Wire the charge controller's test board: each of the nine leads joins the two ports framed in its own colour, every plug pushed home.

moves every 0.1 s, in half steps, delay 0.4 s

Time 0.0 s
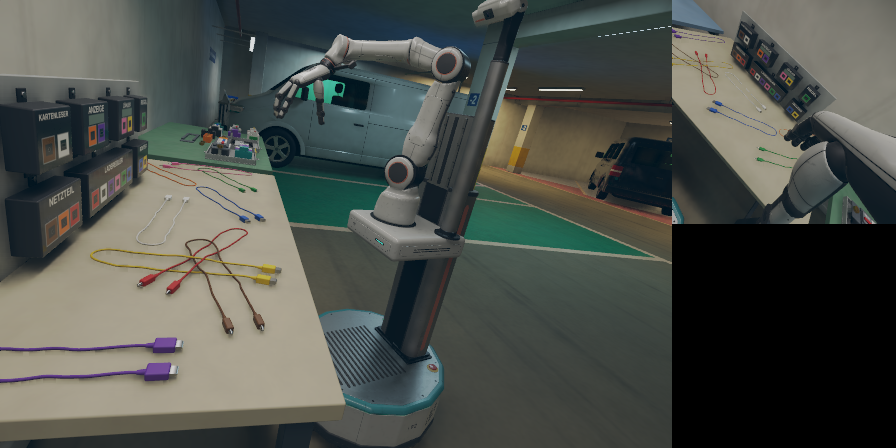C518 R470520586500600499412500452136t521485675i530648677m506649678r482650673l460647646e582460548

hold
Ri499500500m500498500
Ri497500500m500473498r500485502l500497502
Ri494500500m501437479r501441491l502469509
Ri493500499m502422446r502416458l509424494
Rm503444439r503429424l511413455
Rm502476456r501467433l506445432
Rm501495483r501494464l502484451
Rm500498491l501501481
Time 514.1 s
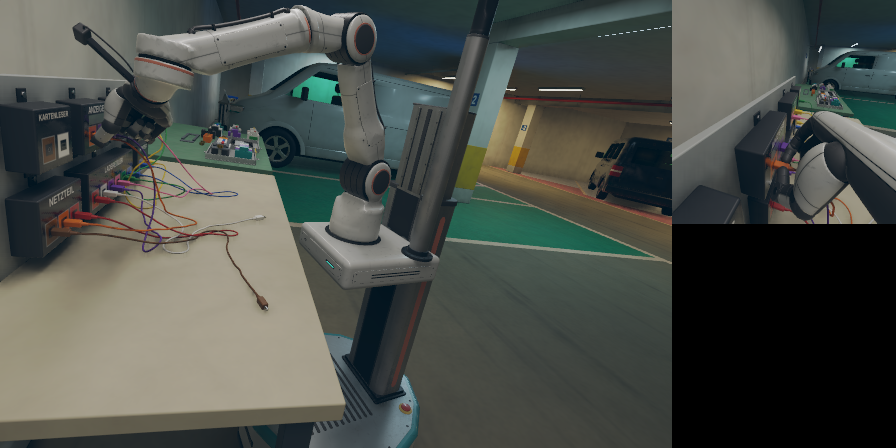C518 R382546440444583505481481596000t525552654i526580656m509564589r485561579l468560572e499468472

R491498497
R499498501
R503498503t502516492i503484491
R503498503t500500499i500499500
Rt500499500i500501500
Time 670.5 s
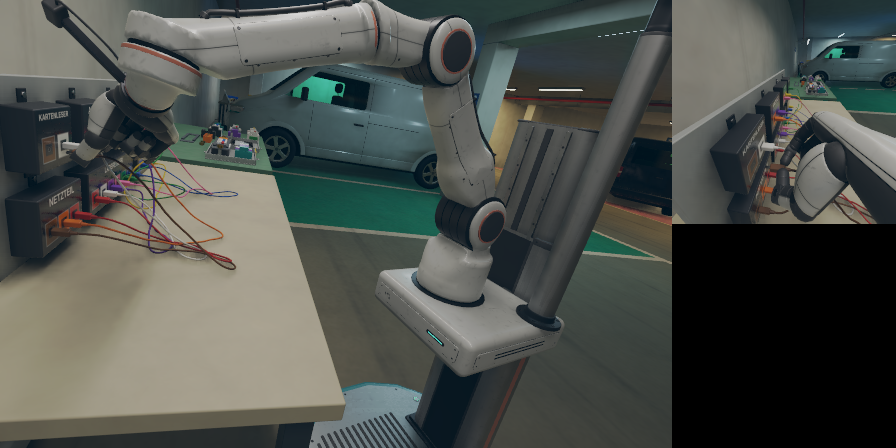C518 R402545399441581505490487599000t524550655i526577658m509565588r485561578l468560571e536476411

R484498499499502501500
R483500498
R486500498500500503500
R487498499500500503500r500500501l501500500
R490496499
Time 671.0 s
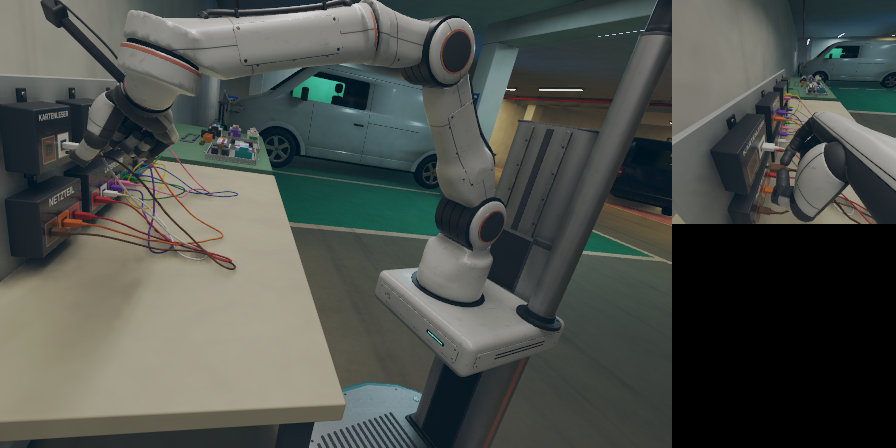C518 R400545399441581505490487599000t524550655i526577658m509565589r485562578l468560572e534477410

R493498499
R494500500
R494498500
R494498500
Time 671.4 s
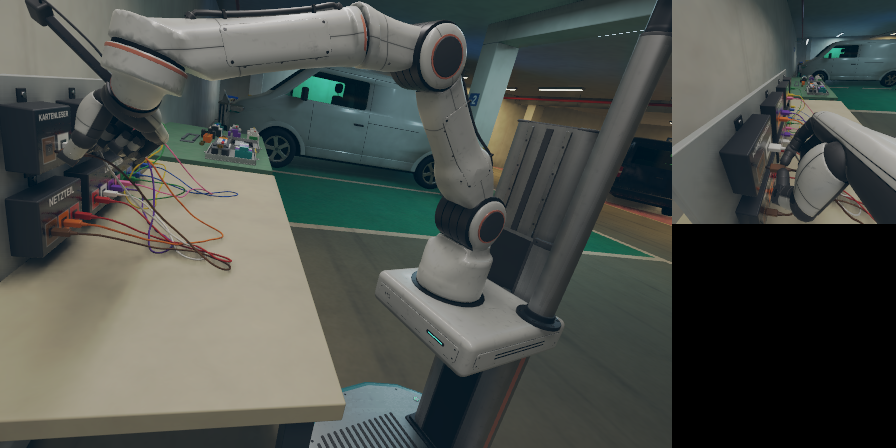C518 R397545398440580505491487599000t524550655i526577658m509565589r485561579l468560572e532479409

Rt502511496i503488493
Rt503513495i503486492
Rt503515493i503484490
Rt503517492i503482489
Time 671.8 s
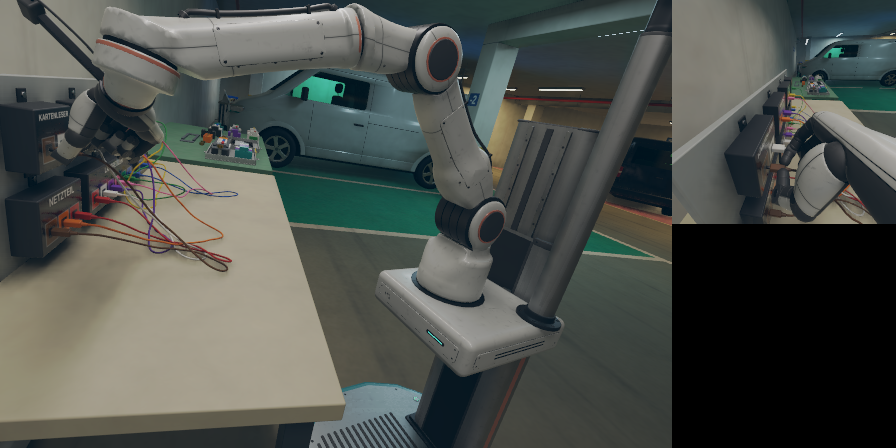C518 R395545397440580505491487599000t524550654i526577658m509565589r486561579l468560572e531480409

Rt503518491i503481488
Rt504519491i504480487
hold
hold
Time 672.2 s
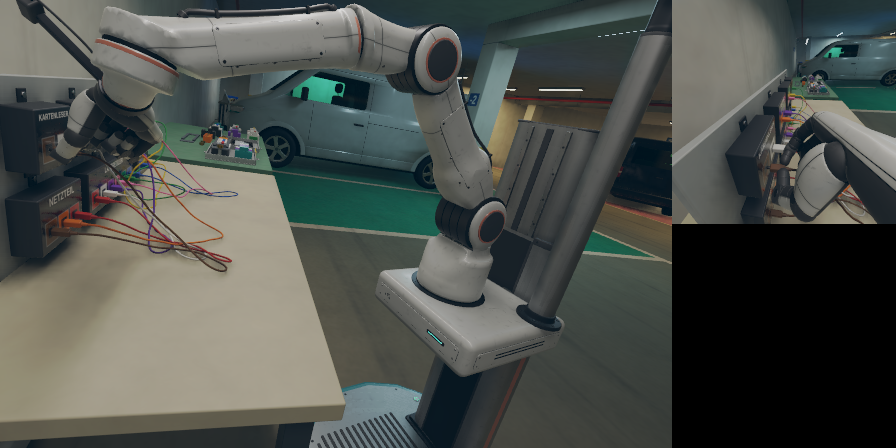C518 R395545397440580505491487599000t524550654i527577658m509565589r486561579l468560572e531480409

R499498501t505527485i506473481m500499501l501500501
R497498500500502500500t506531482i507470477m500499500
R493500499500504500500t506532482i507469477l501500500
R491500497
R490500499500502500500
R489500498500502500500
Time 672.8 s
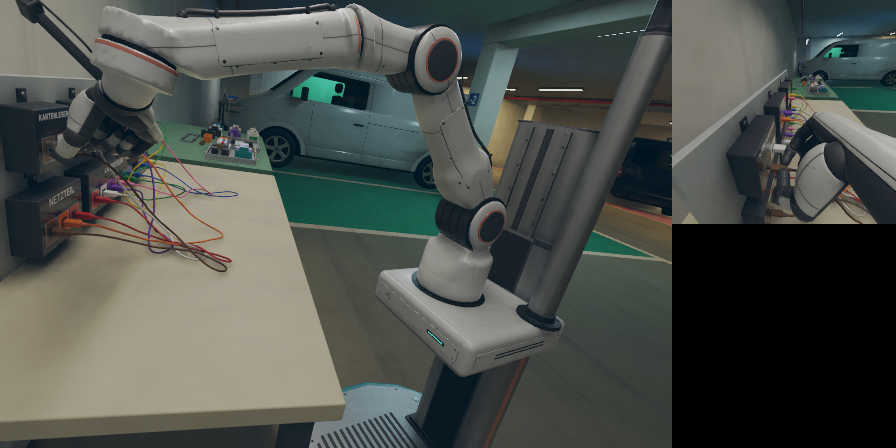C518 R395545397440580505491487599000t523550654i526577658m509564589r486561580l468560572e531480408

R489500498500502500500
hold
hold
hold
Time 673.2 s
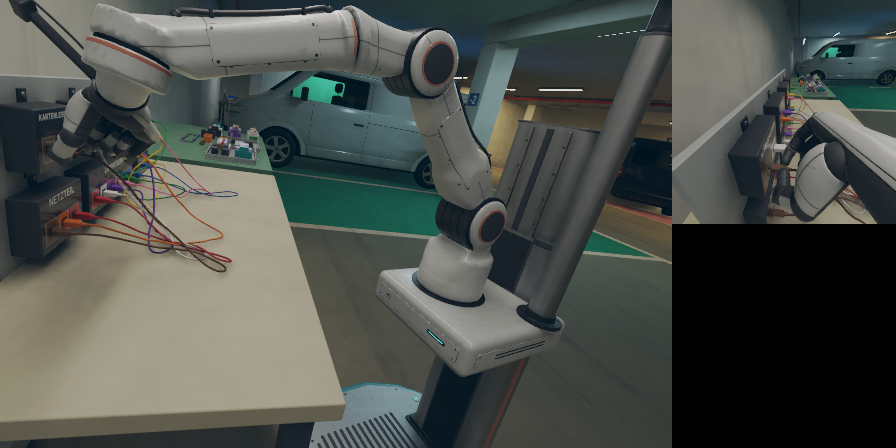C518 R394545397440580506493487599000t523551654i526578658m509564589r486561580l469560572e529482407

hold
R493502499
R490502499500502500500
R489502498
R486504498501502499500
R489506498
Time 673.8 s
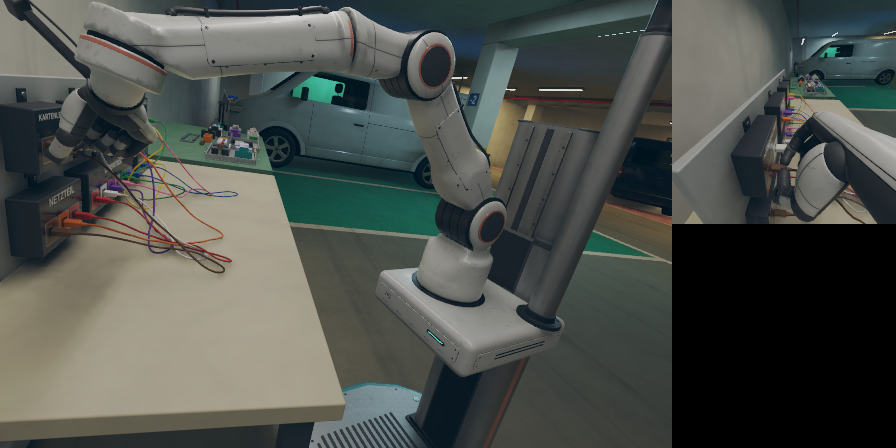C518 R393545396440580507494487599000t523551654i526578658m509564589r486561580l469560572e528483407

hold
hold
hold
hold
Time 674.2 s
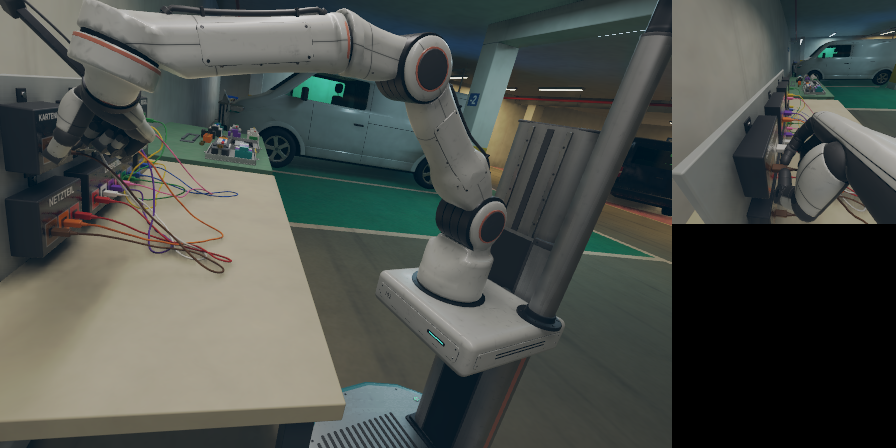C518 R393545396440580508496487599000t521552654i526578658m509564589r486561580l469560572e527485406

R494504500500498500500
R500504503
R504502504501498499500
R509502505500498497500
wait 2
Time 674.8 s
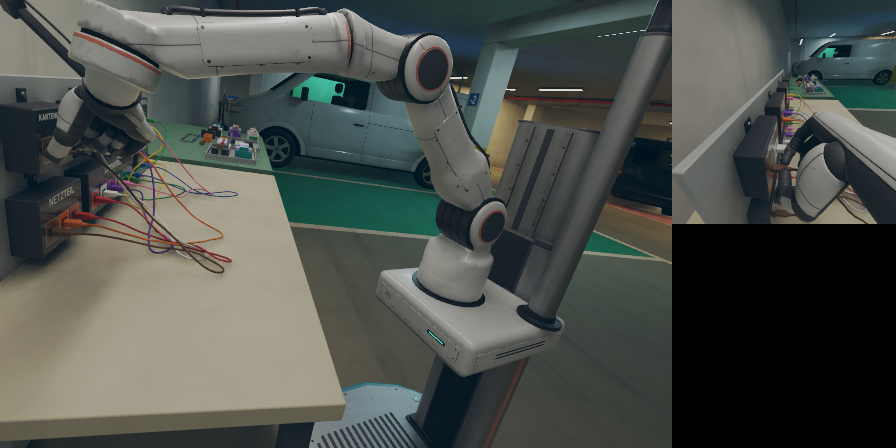C518 R393545396440579507495487599000t521551654i526578658m509564589r486561580l469560572e528483407

hold
R506500503500500500500
hold
hold
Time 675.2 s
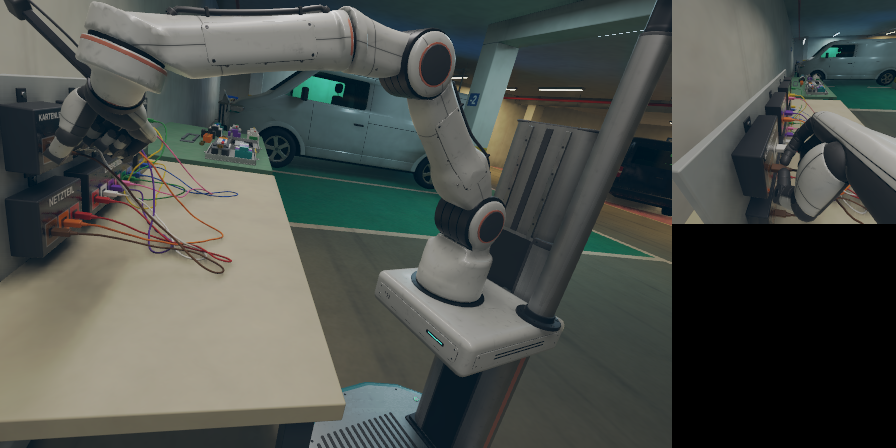C518 R393545397440580506493487599000t522551654i526578658m509564589r486561580l469560572e529482407

R503498503
hold
hold
hold
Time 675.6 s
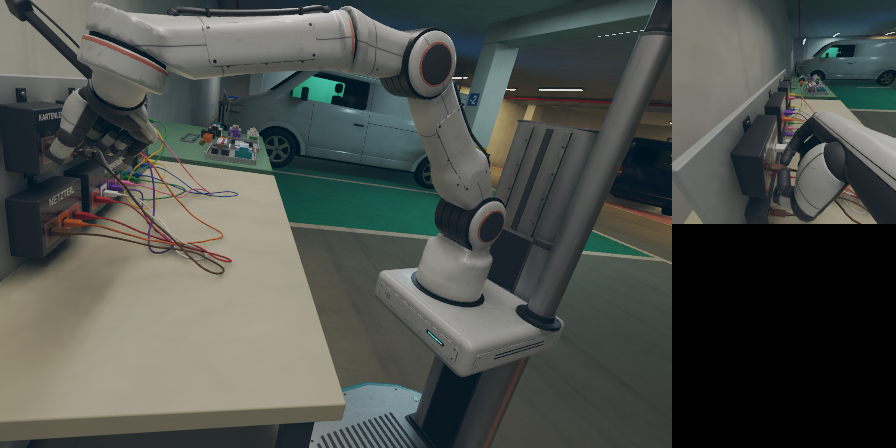C518 R394545397440580506493487599000t522551654i526578658m509564589r486561580l469560572e529482407

hold
R499500501500502500500
R494500500
R490502499500502500500
R486502498500502500500
R483504495500502500500
R481506496500502500500
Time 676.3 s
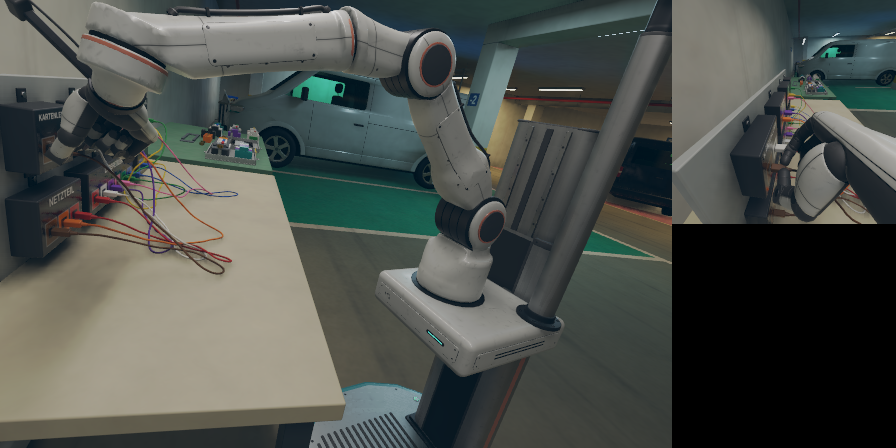C518 R394545397440580507494487599000t522551654i526578658m509564589r486561580l469560572e528483407

R481506496
hold
hold
hold
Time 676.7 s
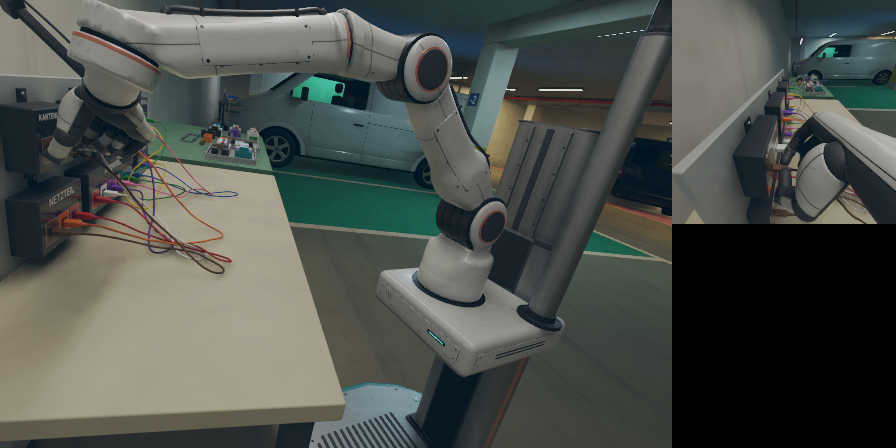C518 R393545396440580508496487599000t520552653i526578658m509564589r486561580l469560572e526485406

hold
R494504500
R499502501
R502502504500498500500
R504500504
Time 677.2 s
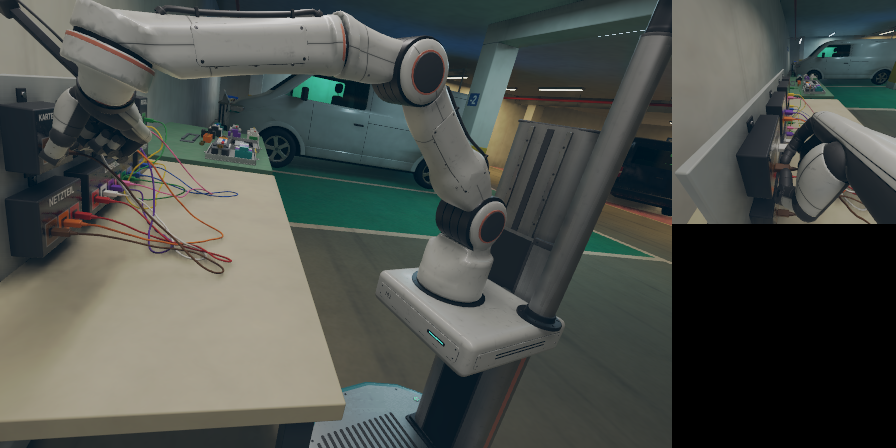C518 R392545396440580508496487599000t520552653i526578658m509564589r486561580l469560572e526486406

hold
R503500503
hold
hold
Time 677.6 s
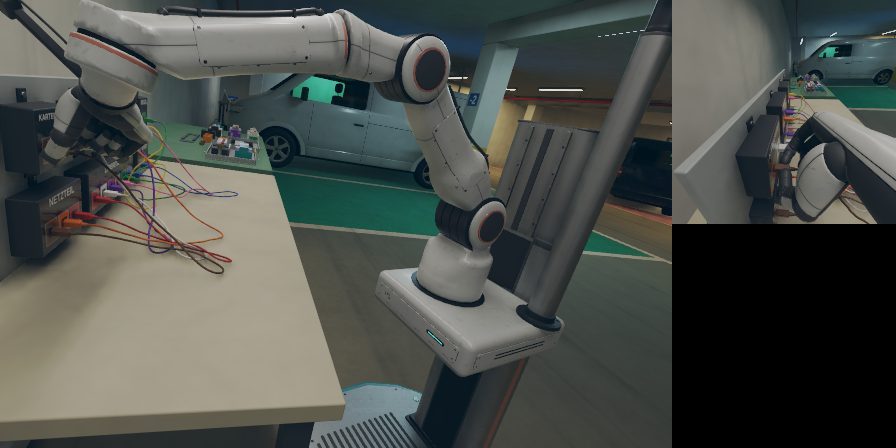C518 R392545396440580507495487599000t520552654i526578658m509564589r486561580l469560572e527484406

R501498501
R500496500t506524487i505475483
Rt502508496i501491495
Rt500499500i500501500
Rt500498500
Rt501498500i501502500
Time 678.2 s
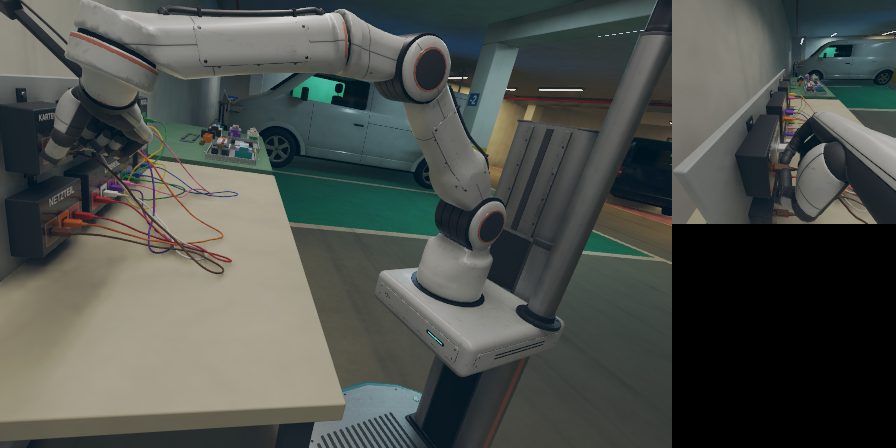C518 R392545396440580507495487599000t520552654i526578658m509564589r486561580l469560572e527485406

Rt501498500i500502500
Rt501495500i499507499m500499503r500499502l500499502
Rt502493500i498510498m500499508r500500505
Rt503496501i499507499m500499508r500499506l501497507
Rt503500501i499504499m499500509r501495507l501499504
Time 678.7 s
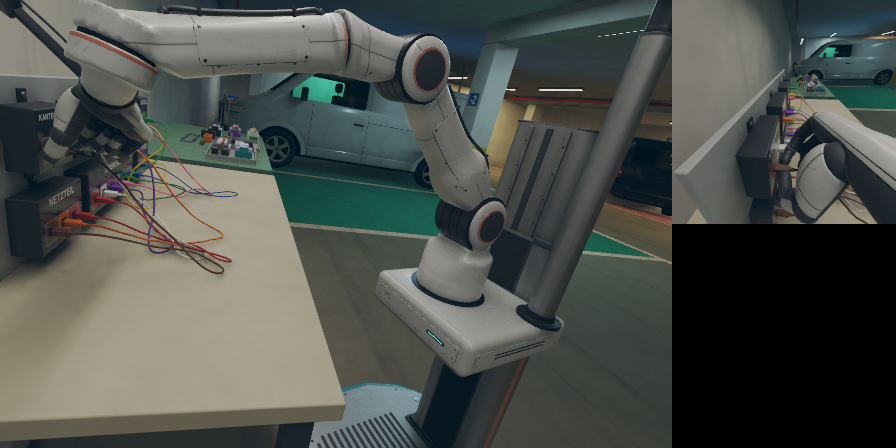C518 R392545396440580507495487599002t520549654i527580659m509564589r486561580l469560572e527485406

R501498501t502503501i500499500m499500508r500497508l501498507
R501490499m499500507l501499506
R503480497m500500503r500500503
R511472497m500500502r500500503
